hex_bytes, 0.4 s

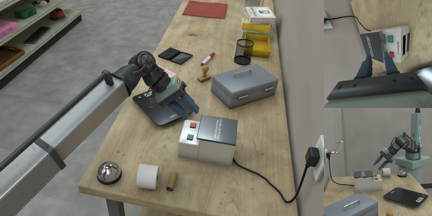R 88 609 748, 69 71 -17, -69 71 17, 36. Camera 760, 0 62 78, 100 0 0

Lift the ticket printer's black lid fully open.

83181BA4D8018158159D2
